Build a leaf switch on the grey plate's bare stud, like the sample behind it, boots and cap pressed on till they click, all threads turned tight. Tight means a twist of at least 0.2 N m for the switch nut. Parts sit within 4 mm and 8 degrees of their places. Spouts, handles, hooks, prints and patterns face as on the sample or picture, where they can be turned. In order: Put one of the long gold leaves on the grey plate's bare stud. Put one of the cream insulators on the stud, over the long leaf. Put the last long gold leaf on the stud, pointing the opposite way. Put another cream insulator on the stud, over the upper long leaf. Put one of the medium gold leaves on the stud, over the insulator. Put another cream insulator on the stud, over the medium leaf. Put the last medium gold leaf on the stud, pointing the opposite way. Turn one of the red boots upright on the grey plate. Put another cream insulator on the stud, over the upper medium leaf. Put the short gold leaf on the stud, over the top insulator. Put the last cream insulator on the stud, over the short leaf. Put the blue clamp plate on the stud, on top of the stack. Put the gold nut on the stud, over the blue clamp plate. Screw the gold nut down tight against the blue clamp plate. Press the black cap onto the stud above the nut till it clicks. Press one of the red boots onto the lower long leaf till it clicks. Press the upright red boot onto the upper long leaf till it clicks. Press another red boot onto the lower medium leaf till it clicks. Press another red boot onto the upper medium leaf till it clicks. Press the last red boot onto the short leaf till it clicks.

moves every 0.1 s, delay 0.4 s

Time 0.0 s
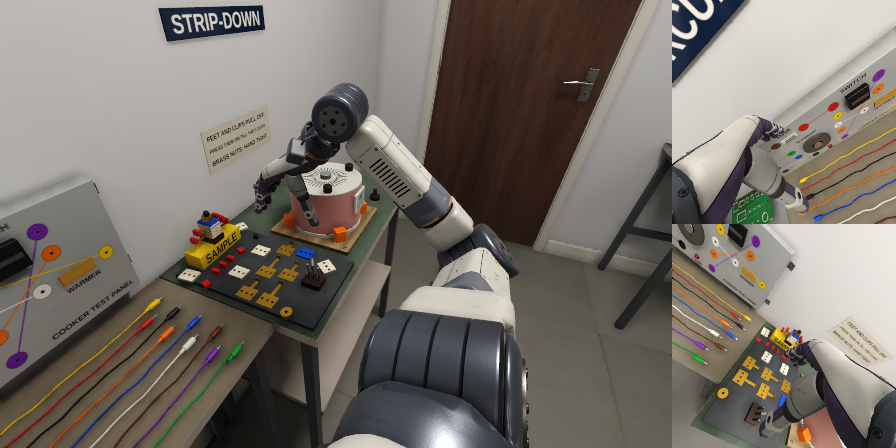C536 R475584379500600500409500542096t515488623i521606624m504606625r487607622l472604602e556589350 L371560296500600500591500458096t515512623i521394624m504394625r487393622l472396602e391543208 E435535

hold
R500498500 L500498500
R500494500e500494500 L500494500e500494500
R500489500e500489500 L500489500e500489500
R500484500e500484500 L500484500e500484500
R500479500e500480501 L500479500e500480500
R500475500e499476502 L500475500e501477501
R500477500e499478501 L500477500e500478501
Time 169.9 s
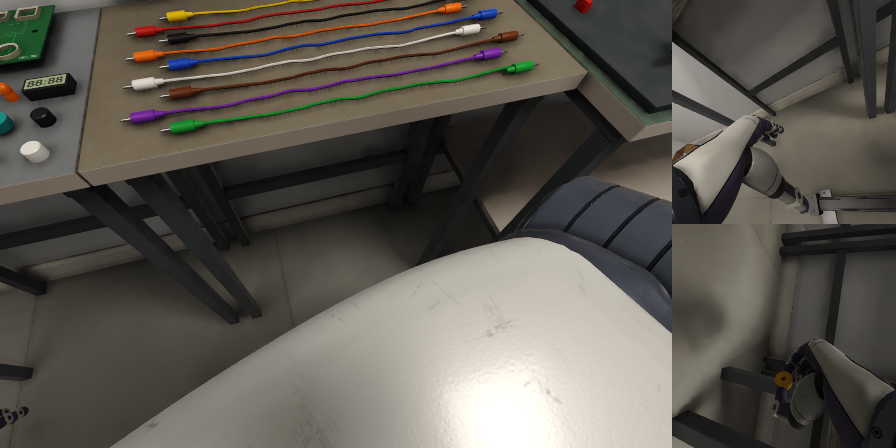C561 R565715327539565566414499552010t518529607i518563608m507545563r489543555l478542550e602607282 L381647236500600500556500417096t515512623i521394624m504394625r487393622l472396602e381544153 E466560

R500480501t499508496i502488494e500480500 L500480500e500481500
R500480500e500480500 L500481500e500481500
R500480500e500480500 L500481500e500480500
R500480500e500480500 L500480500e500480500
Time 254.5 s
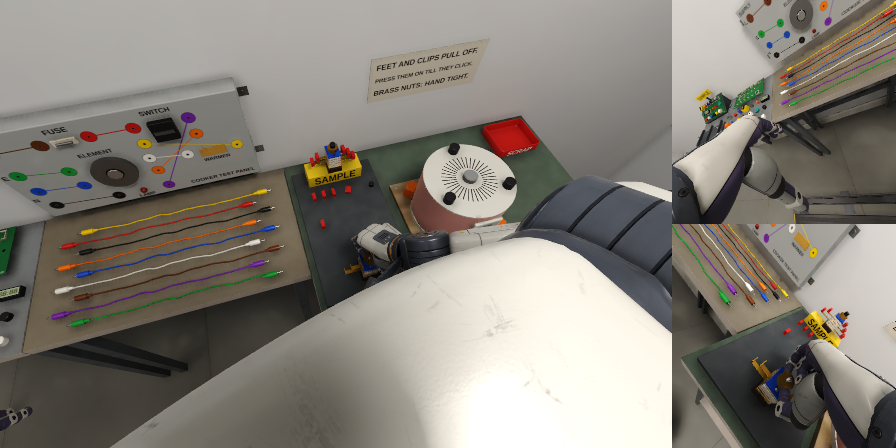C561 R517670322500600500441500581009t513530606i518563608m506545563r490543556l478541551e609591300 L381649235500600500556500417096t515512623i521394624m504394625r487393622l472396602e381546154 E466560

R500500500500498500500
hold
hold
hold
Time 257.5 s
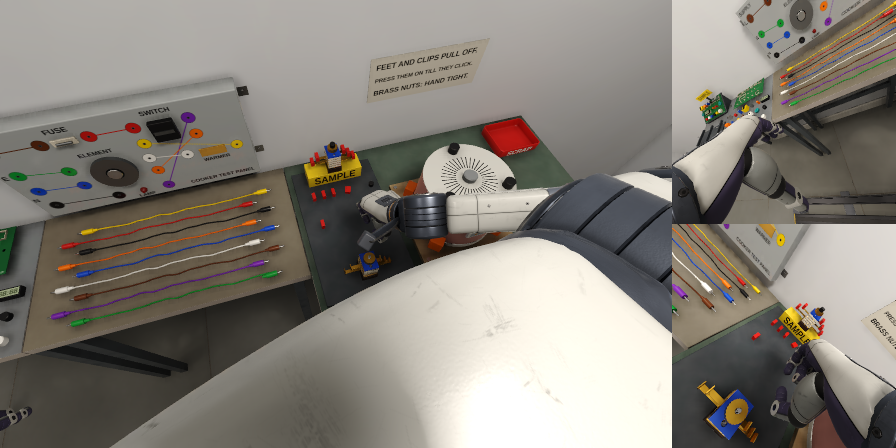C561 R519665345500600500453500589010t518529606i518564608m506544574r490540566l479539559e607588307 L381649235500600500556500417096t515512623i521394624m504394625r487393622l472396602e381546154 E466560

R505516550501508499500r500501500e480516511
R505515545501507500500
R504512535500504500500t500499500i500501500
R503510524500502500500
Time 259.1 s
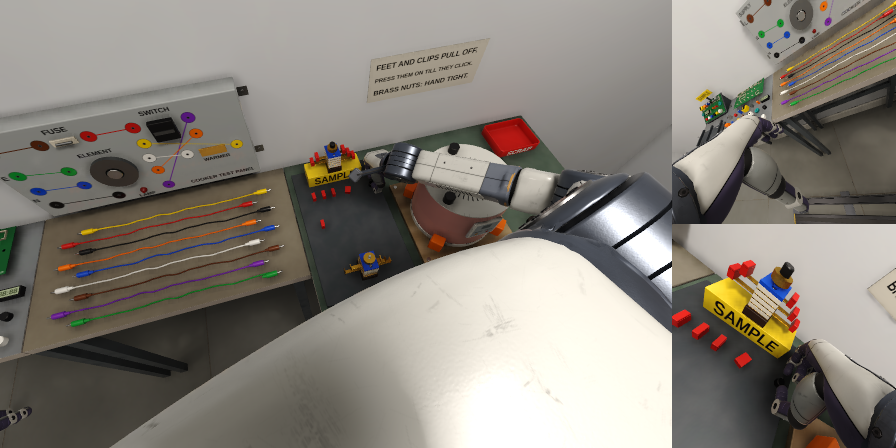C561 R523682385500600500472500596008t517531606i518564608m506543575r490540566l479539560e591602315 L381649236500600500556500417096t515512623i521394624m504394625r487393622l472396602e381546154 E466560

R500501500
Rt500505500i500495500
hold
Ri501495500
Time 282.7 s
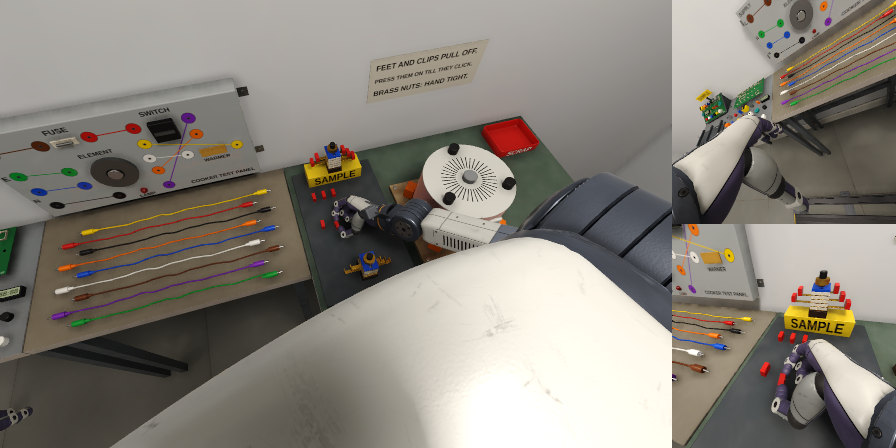C561 R498684352439577482472500596007t518532606i520561608m507545562r490542556l479541551e594612292 L381649236500600500556500417096t515512623i521394624m504394625r487393622l472396602e380546154 E466560

hold
hold
Rt501511494i500487492
Rt501505498i500495497
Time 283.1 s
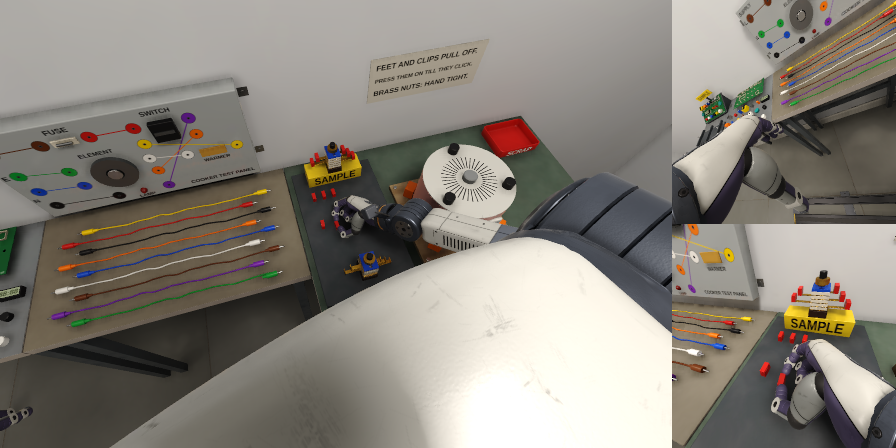C561 R498684352439577482472500596007t519532606i521561608m507545562r490543556l479541551e594612292 L381649236500600500556500417096t515512623i521394624m504394625r487393622l472396602e380546154 E466560

Rt500499500i500501500
Rt500497500i501503500
Rt500495501i501505500
Rt499494500i499506500m500499504r500498503l500500503
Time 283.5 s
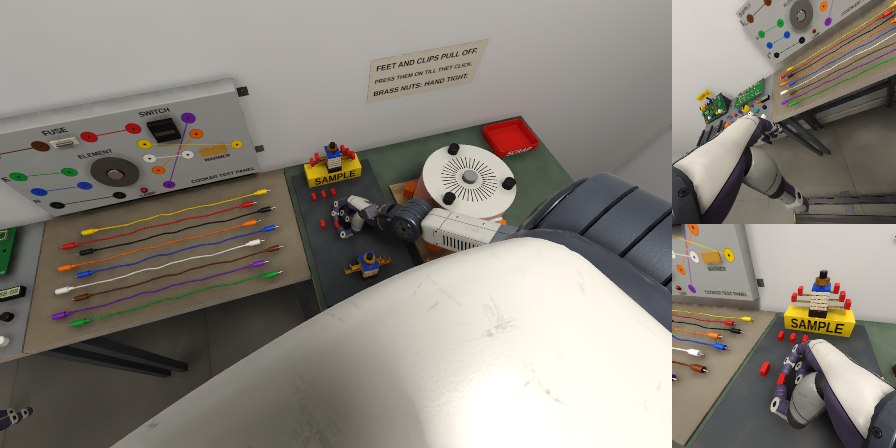C561 R498684352439577482472500596007t519532607i520561608m507545562r490543556l479541551e594612292 L381649236500600500556500417096t515512623i521394624m504394625r487393622l472396602e380546154 E466560

Rt498497500i497504500m500498507r500497504l500499504
Rm500498507r500498506l500498508
Rm500499507r500500504
R499496500r500500503l500500507
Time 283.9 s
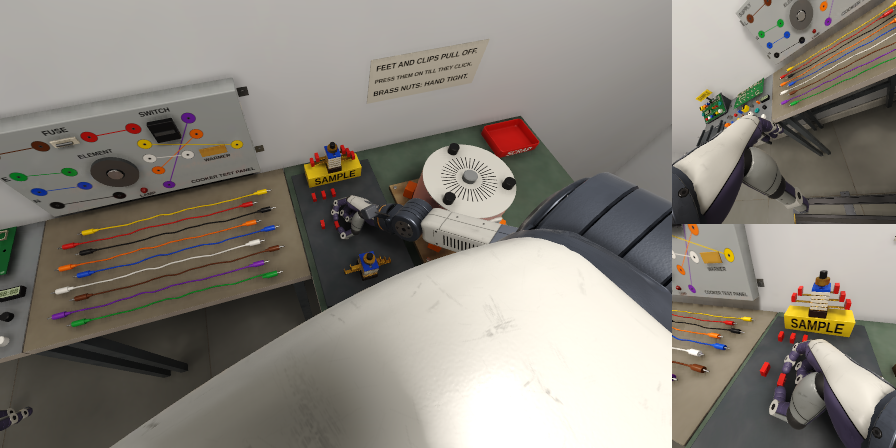C561 R498684352439577482472500596014t519527607i521566608m507545563r490542557l479541551e594612292 L381649236500600500556500417096t515512623i521394624m504394625r487393622l472396602e380546154 E466560

R500490500t500501500m500501503r500500502l500500506
R500480500r500500502l500500503
R500472500i499500500m500500501r500500502l500500499
R500462500
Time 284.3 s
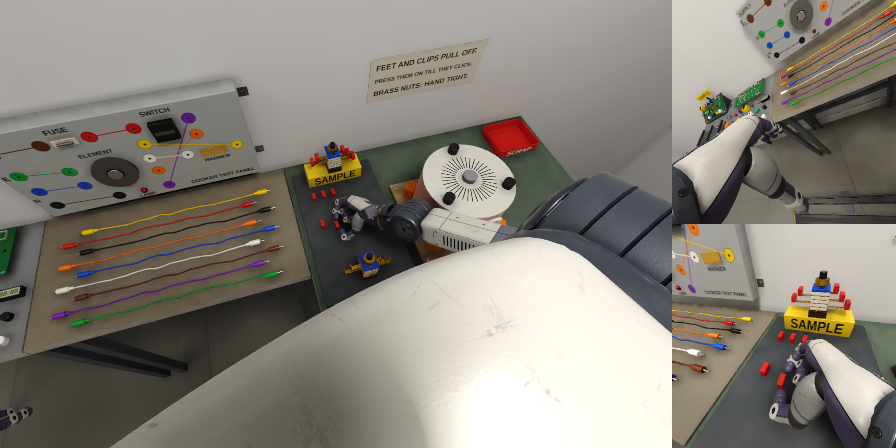C561 R498683352439577482472500596015t517526607i518568608m507543572r490541563l479539559e594612292 L381649236500600500556500417096t515512623i521394624m504394625r487393622l472396602e380546154 E466560

R500456500
R500456500l501500499
R500462500
R501472500
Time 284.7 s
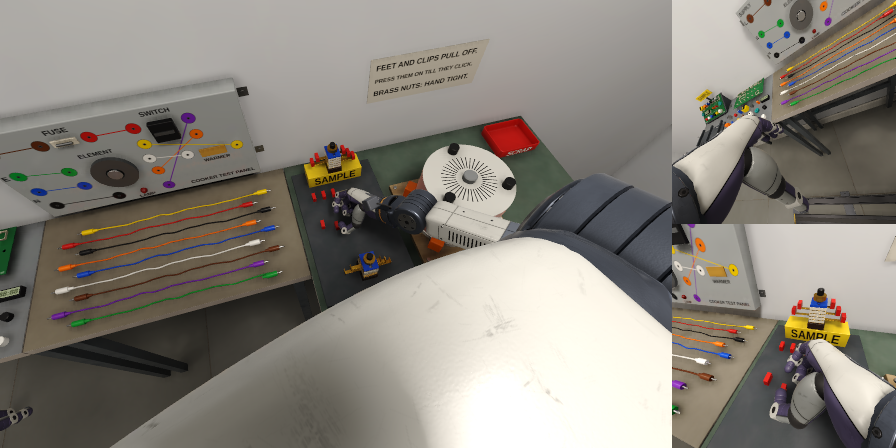C561 R498672352439577482472500596015t517526607i517568608m507543574r490540565l478539561e598610290 L381649236500600500556500417096t515512623i521394624m504394625r487393622l472396602e380546154 E466560

R500481500
R500490500
hold
hold
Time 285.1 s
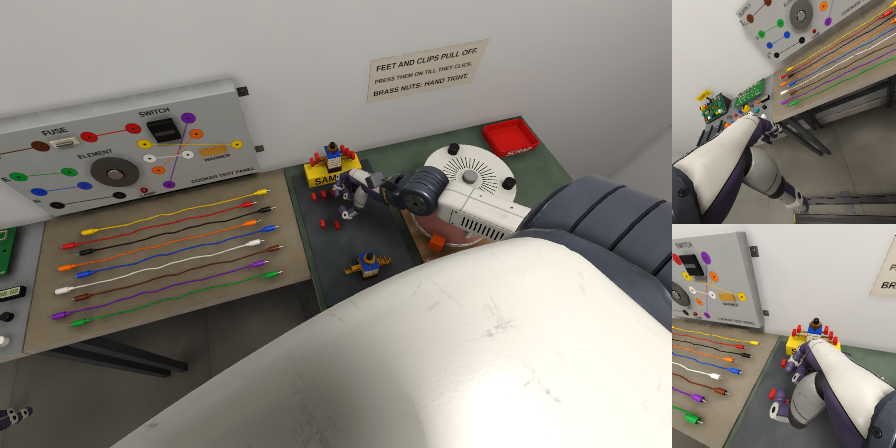C561 R499655352439577482472500596014t518527607i517568608m507543574r490540566l479539560e602606289 L381649236500600500556500417096t515512623i521394624m504394625r487393622l472396602e380546154 E466560

R500500500
Rt500498503i499502504
Rt500490511i498512513
Rt500476517i498526516
Rt499468513i499529511
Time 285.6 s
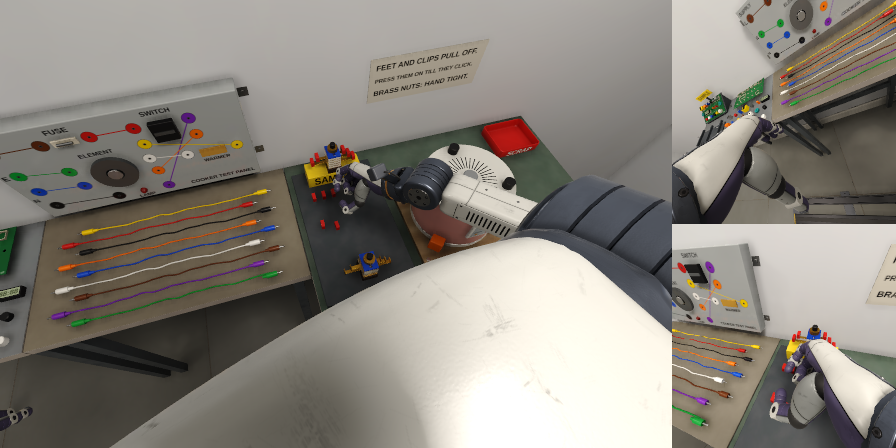C561 R499653352439577482472500596014t518527607i517568608m507543574r490540566l479539560e602605290 L381649236500600500556500417096t515512623i521394624m504394625r487393622l472396602e380546154 E466560

Rt498473505i500523502
Rt498485499i501511498
hold
Rt499498499
hold
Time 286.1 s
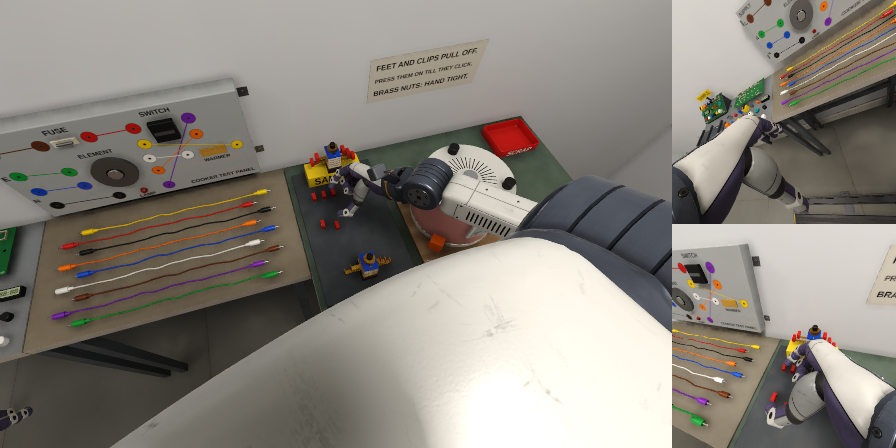C561 R499653352439577482472500596059t517498625i514599626m507543574r490540566l479539560e602605290 L381649236500600500556500417096t515512623i521394624m504394625r487393622l472396602e380546154 E466560

R500501500t500512501i500492501
R500503500500500499500t500517502i500488501
R500505500501500497500t500515501i500490500
R499506500502500495500t500512500
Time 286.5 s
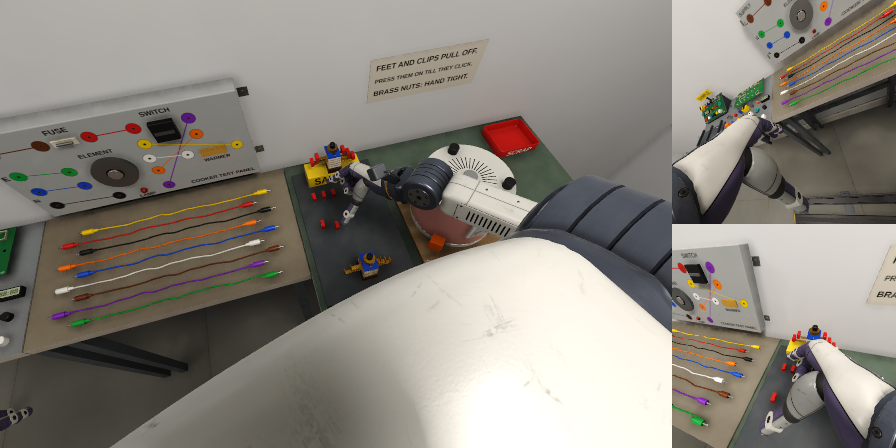C561 R499653352439577482472500596070t515489623i515603625m507543574r490540566l479539560e602605290 L381649236500600500556500417096t515512623i521394624m504394625r487393622l472396602e380546154 E466560

R499506500502500493500t500511500i500493499
R499506500502500491500t500512500i500490500
R499506500503500490500t500511500i500489500
R498506499503500490500t500509500i500489500
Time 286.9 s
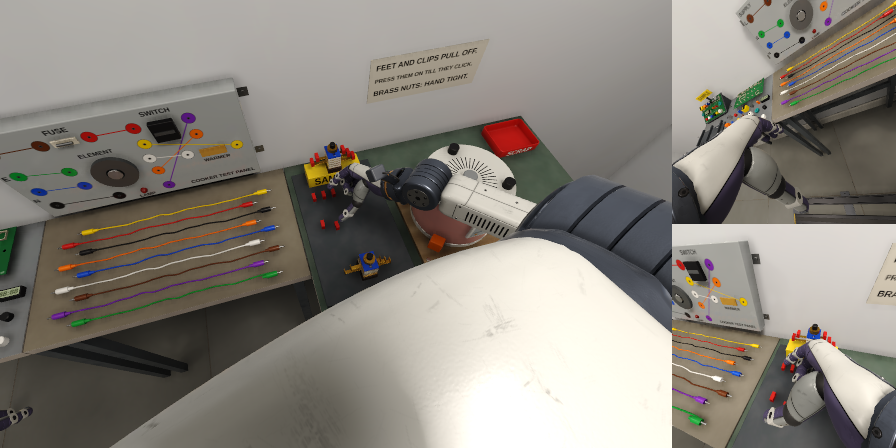C561 R499654352441579483472500596047t515505625i515590626m507543574r490540566l479539560e601607289 L381649236500600500556500417096t515512623i521394624m504394625r487393622l472396602e380546154 E466560

R498505500503500491500t500509500i500488500
R499505500503500491500t500500499i500497499
R499506499503500490500t501517496i502482496m500500498r500500499l500500498
R498506500503500490500t500502500i500497500m499500500r500500501l500500499
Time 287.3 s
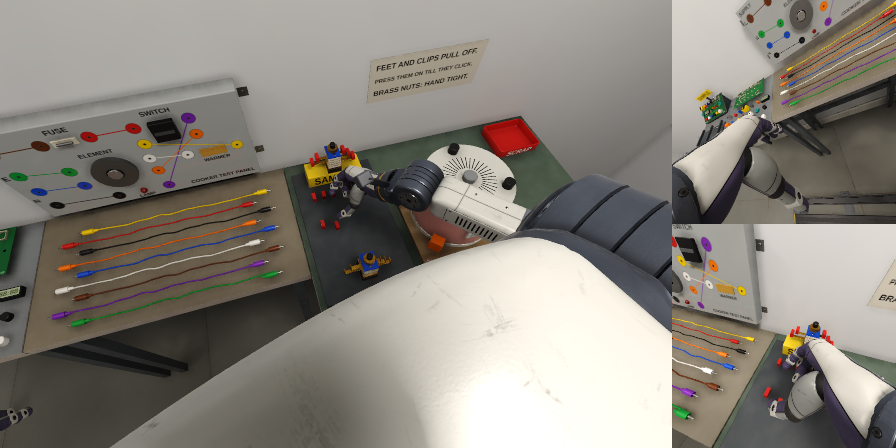C561 R499657352452587486472500596028t515518625i515579626m507543574r490540566l479539560e597610289 L381649236500600500556500417096t515512623i521394624m504394625r487393622l472396602e380546154 E466560

R498507500502500491500t501520495i502480495m500500499r500500499l500500498
R499506500502500491500t500498501i499502501m500500501r500500501l500500501
R499506499503500490500t500494501i499505501
R499506499503500490500t499489503
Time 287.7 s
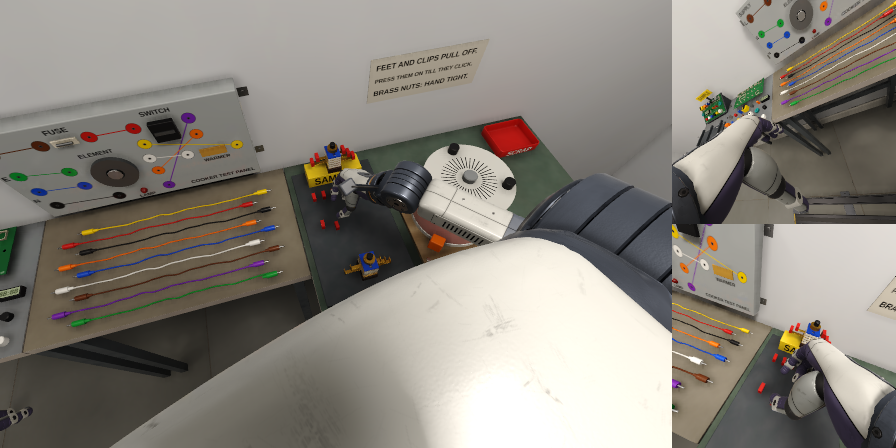C561 R499660352466594490472500596007t516531623i516563624m506543573r490540565l479539559e593614289 L381649236500600500556500417096t515512623i521394624m504394625r487393622l472396602e380546154 E466560

R498507499503500490500i499505501
R498506500503500491500
R498506500503500491500
R499507500502500491500
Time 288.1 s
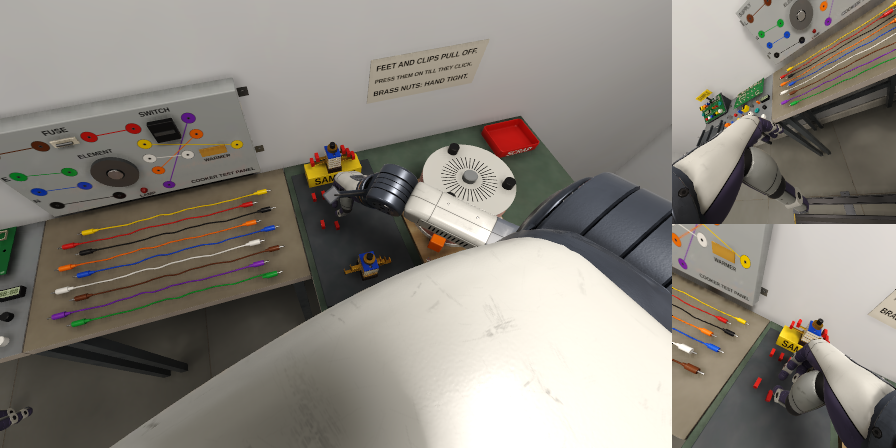C561 R499663352478597494472500596009t516530624i516564625m506543574r490540566l479539560e588617290 L381649236500600500556500417096t515512623i521394624m504394625r487393622l472396602e380546154 E466560

R499507499502500492500e491503505
R499507500502500494500
R499507500
R500506500500500499500
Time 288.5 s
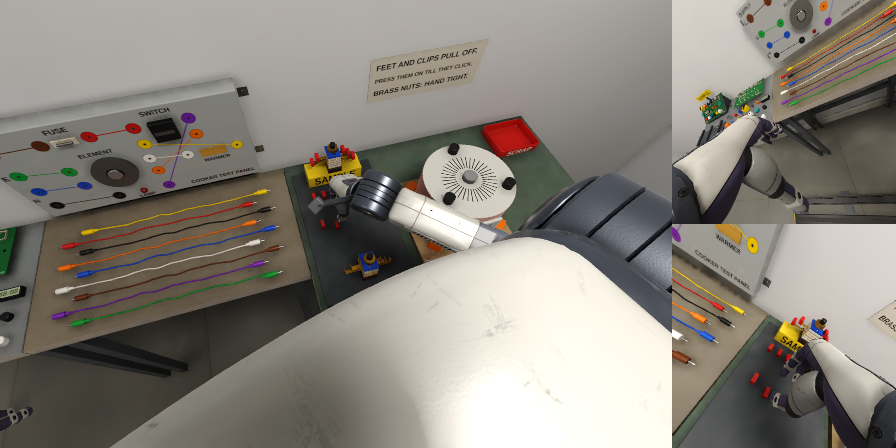C561 R498666352492600498472500596014t515526625i515567625m506543574r490540566l479539560e583620292 L381649236500600500556500417096t515512623i521394624m504394625r487393622l472396602e381546154 E466560

R500506499
R500507500
R500507500
R500507500
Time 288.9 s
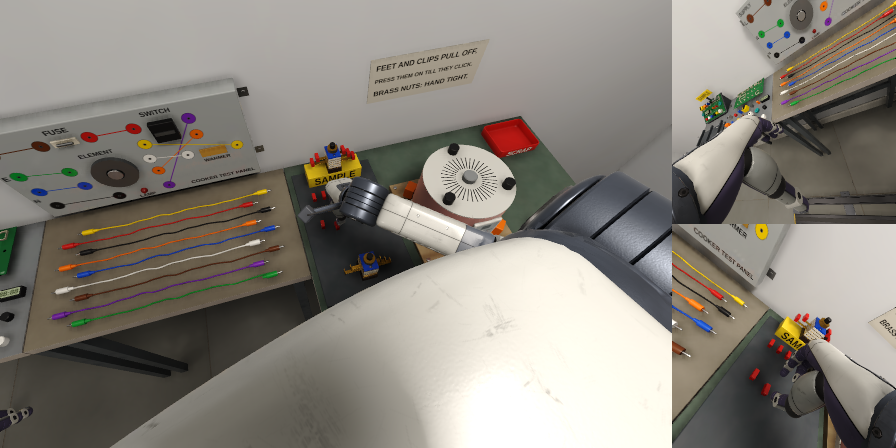C561 R498669352499600500472500596014t515526625i515567625m506543574r490540566l479539560e581621292 L381649236500600500556500417096t515512623i521394624m504394625r487393622l472396602e380546154 E466560

R500507500
R500507500
R500505500
R500503500
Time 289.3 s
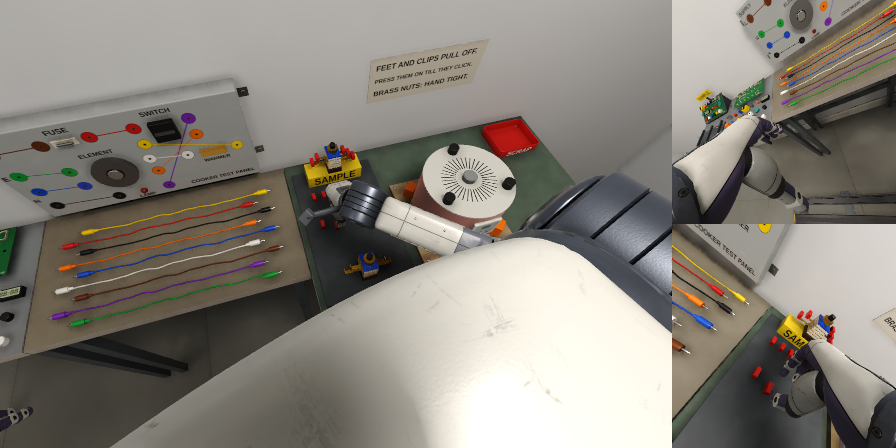C561 R498672352499600499472500596014t515526625i515567625m506543574r490540566l479539560e581621291 L381649236500600500556500417096t515512623i521394624m504394625r487393622l472396602e380546154 E466560

hold
hold
R501504500501498499500
R501508499501497499500
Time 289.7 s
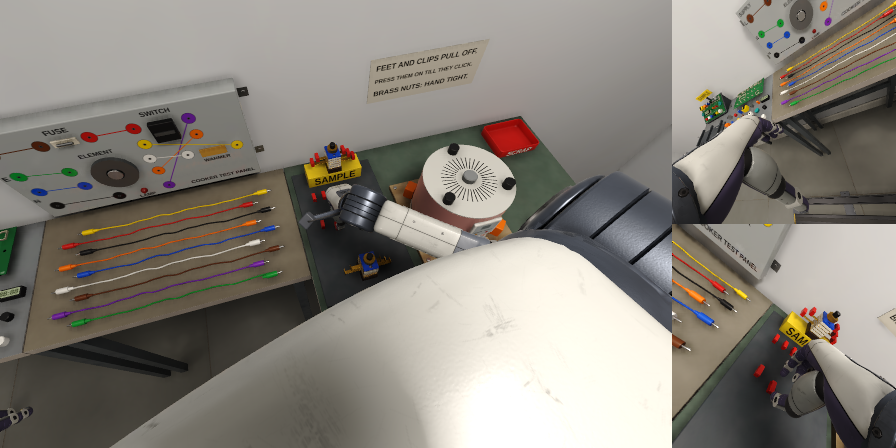C561 R498674352499600499472500596014t515526625i515567625m506543574r490540566l479539560e581622291 L381649236500600500556500417096t515512623i521394624m504394625r487393622l472396602e380546154 E466560

R501510499
R500509500
R500508500
R500506500
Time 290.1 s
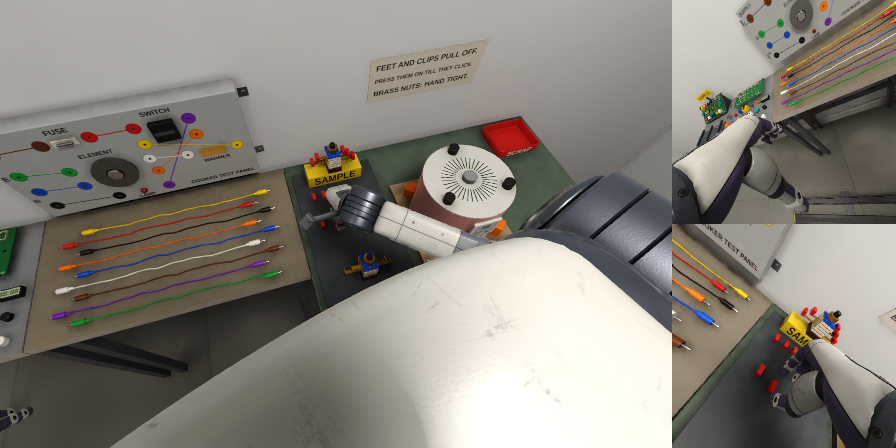C561 R499676352500600500470500595014t515526625i515567625m506543574r490540566l479539560e581622291 L381649236500600500556500417096t515512623i521394624m504394625r487393622l472396602e380546154 E466560

R500504500
R500503500
hold
hold
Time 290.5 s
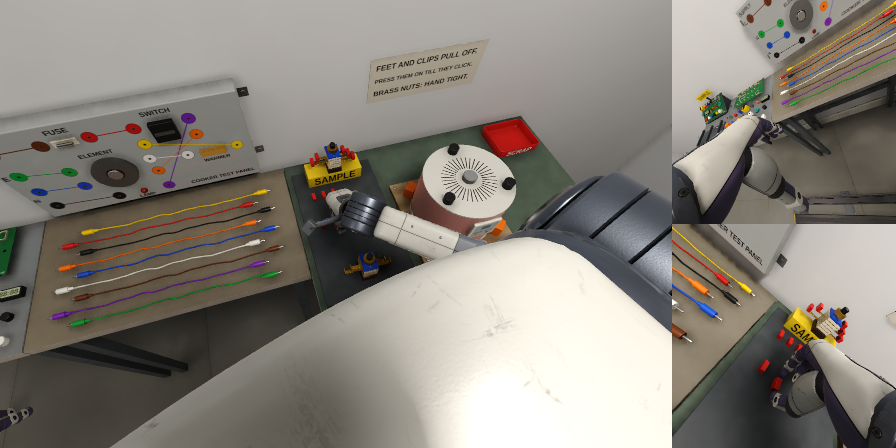C561 R499679352500600500469500595014t515526625i515567625m506543574r490540566l479539560e580622290 L381649236500600500556500417096t515512623i521394624m504394625r487393622l472396602e380546154 E466560

Rt500507499i500496500
hold
Rt500506500i500496500
Rt500503500i500495500
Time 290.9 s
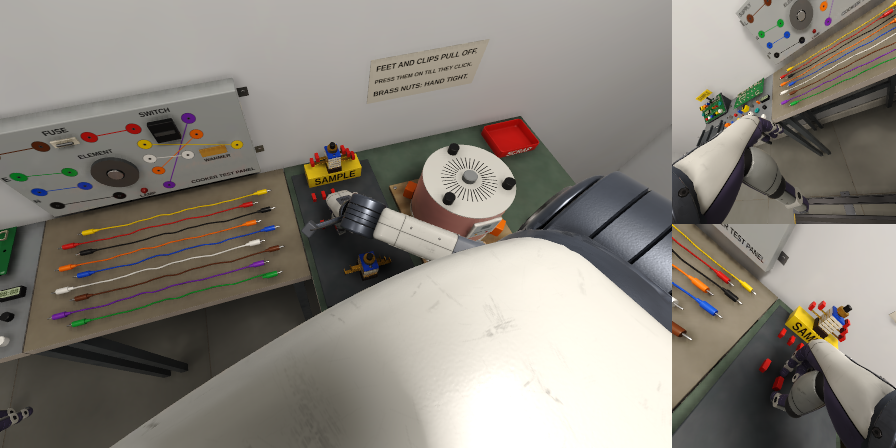C561 R499680352500600500469500595014t515526625i515567625m506543574r490540566l479539560e580622290 L381649236500600500556500417096t515512623i521394624m504394625r487393622l472396602e380546154 E466560

Rt500502499i500496499
Rt501509497i502489497m500500498r500500498l500500498
Rt502517494i503483494m500500497r500500497
Rt502519493i503483493m500500497l501500497
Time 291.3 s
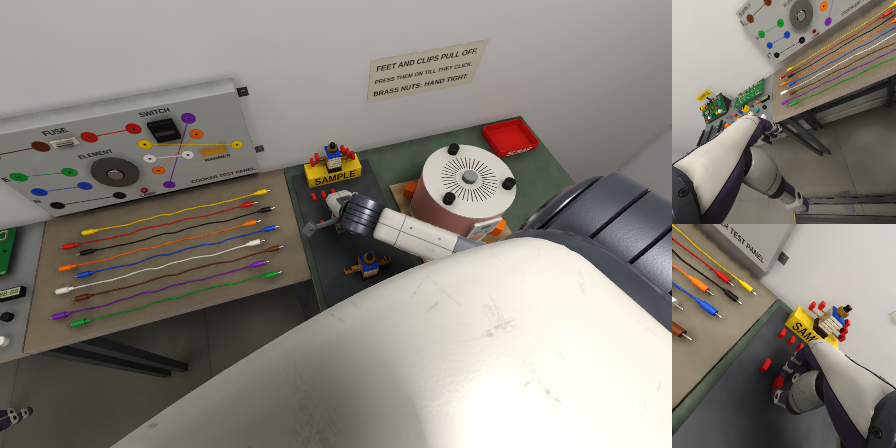C561 R499680352500600500469500595007t515532625i515564626m506543574r490540566l479539560e580622290 L381649236500600500556500417096t515512623i521394624m504394625r487393622l472396602e380546154 E466560

Rt502520493i503482493m500500497r500500497
Rt502519494m500500497r500500497l501501497
Rm500500497r500500497
Rm500500497r500500497l500500498
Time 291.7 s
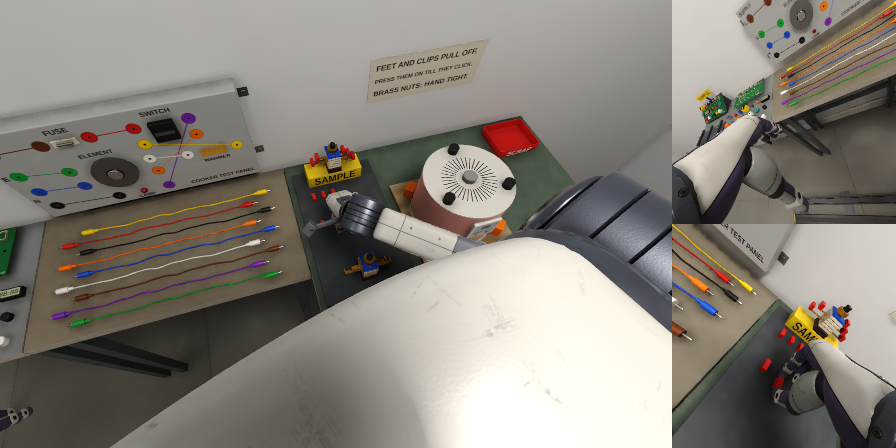C561 R499680352500600500469500595005t515533624i516561625m507543571r490540563l479539557e580622290 L381649236500600500556500417096t515512623i521394624m504394625r487393622l472396602e380546154 E466560

Rm500500497r500500497l500500498
R501499499
R504495497m500500497r500501498l500501498
R509490493
R518486486
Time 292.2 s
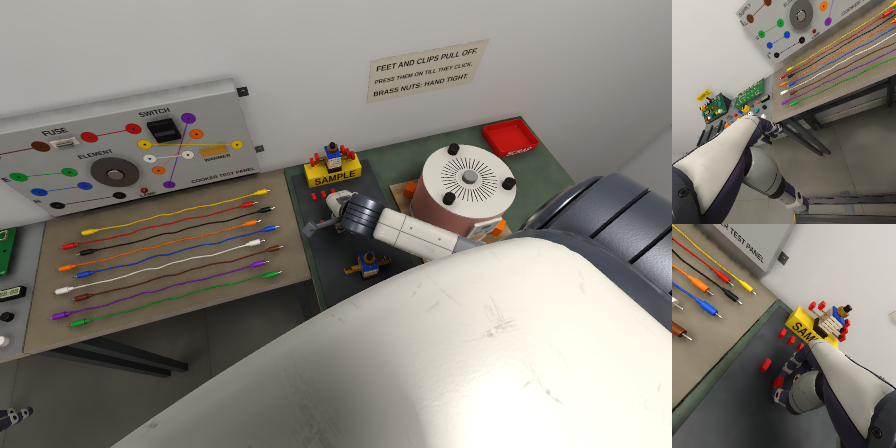C561 R499680352500600500469500595005t515533624i516561625m507544567r491540559l479540554e580622290 L381649236500600500556500417096t515512623i521394624m504394625r487393622l472396602e380546154 E466560

R527484479m500501499r499501499l500501499
R533482473500501500500e537478486
R537481471
R539480469m500501499r500501499
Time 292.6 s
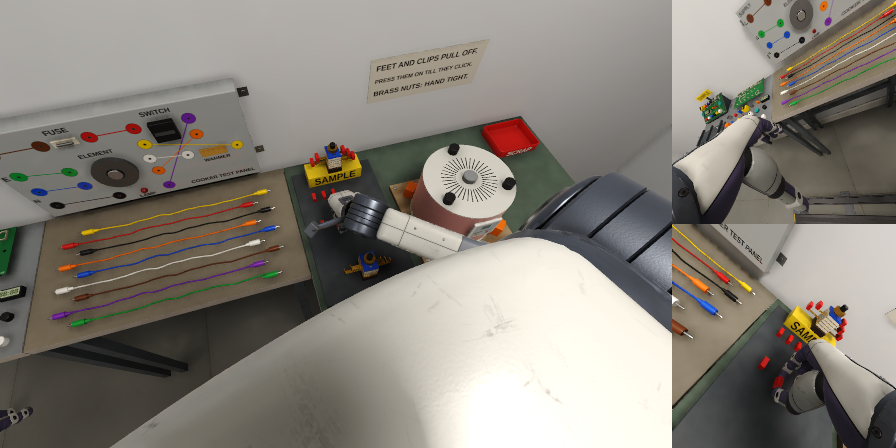C561 R503676349500600500469500595005t515533624i516561625m507544564r491541557l479541552e585620288 L381649235500600500556500417096t515512623i521394624m504394625r487393622l472396602e381546154 E466560

R538482469499501499500
R534491472
R528501478
R518510486
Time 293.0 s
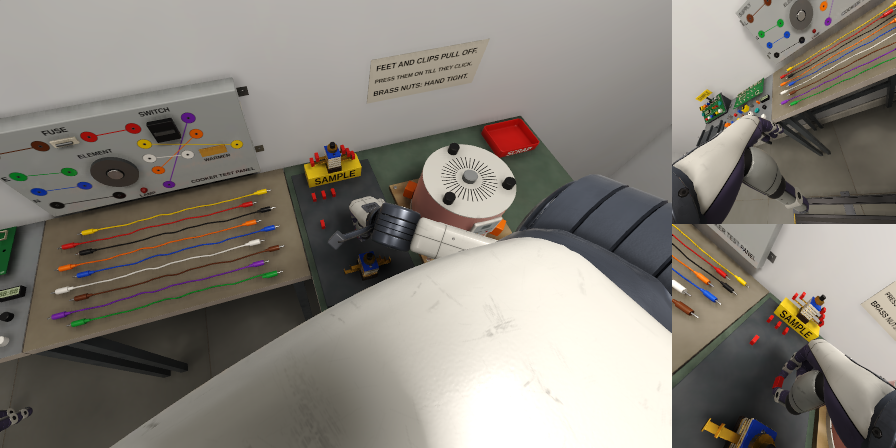C561 R516669338500600501470499595005t515533624i516561625m507545563r490542557l478542551e602608280 L381649236500600500556500417096t515512623i521394624m504394625r487393622l472396602e380546154 E466560

R508514494500500500500e502496493
R502510499
R500504501
hold
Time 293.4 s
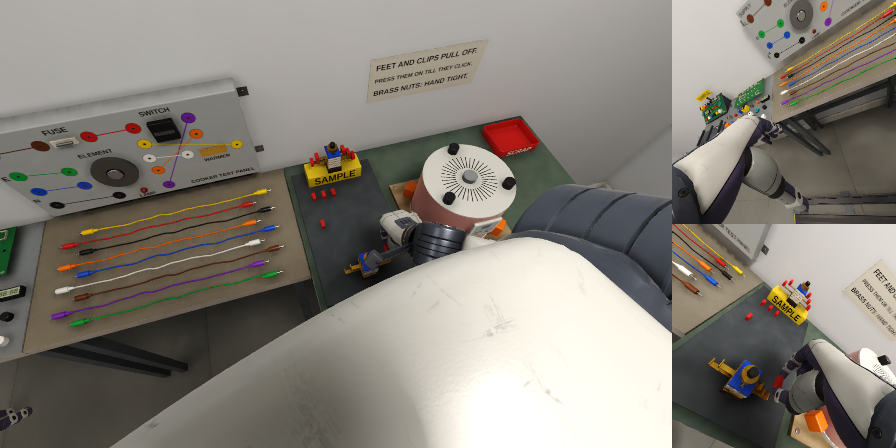C561 R530666327501600500471500596006t515533624i516561625m507545562r490542556l478542551e612597272 L381649236500600500556500417096t515512623i521394624m504394625r487393622l472396602e380546154 E466560

hold
hold
R500502500500501500500
R499504499
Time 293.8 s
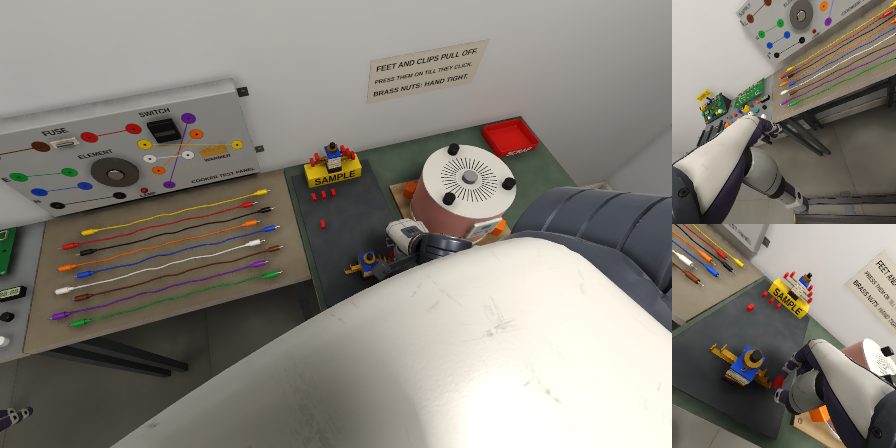C561 R531670327500600500471500596006t515533624i516561625m507545562r490542556l478542551e612598271 L381649235500600500556500417096t515512623i521394624m504394625r487393622l472396602e380546154 E466560

R498505499500501501500
R499505499500501501500
R500505500
R500505500500501500500
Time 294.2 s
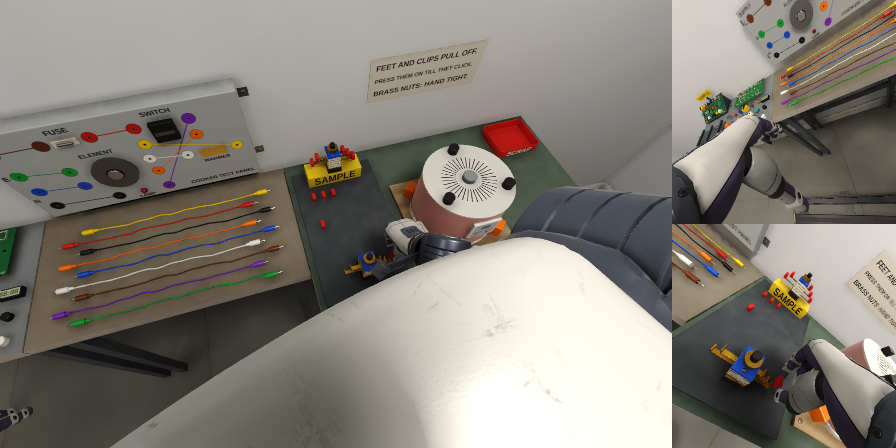C561 R531671327501600500472500596006t515533624i516561625m507545562r490542556l478542551e611599271 L381649236500600500556500417096t515512623i521394624m504394625r487393622l472396602e380546154 E466560

R500505500
R500505500
R500505500
R500504500
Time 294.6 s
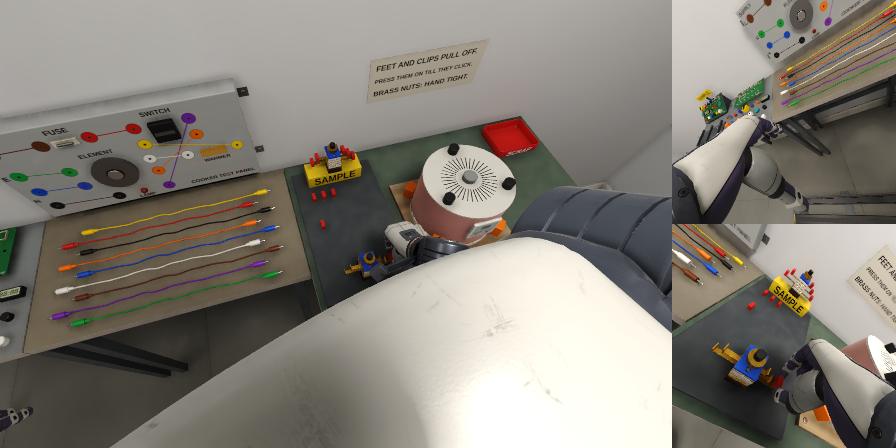C561 R530673326500600500473500596006t515533624i516561625m507545562r490542556l478542551e610600270 L381649236500600500556500417096t515512623i521394624m504394625r487393622l472396602e380546154 E466560

R500504500
R500504500
R500503500
Rt503519493r500501500
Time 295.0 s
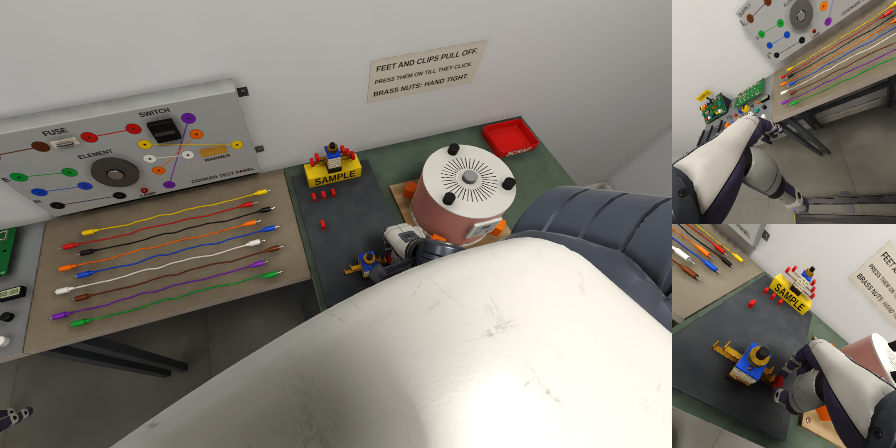C561 R530675326500600500474500596006t515533624i516561625m507545562r490542556l478542551e609601269 L381649236500600500556500417096t515512623i521394624m504394625r487393622l472396602e380546154 E466560

hold
hold
Rt505531486i505470486m500499501
Rt508546472i510457472
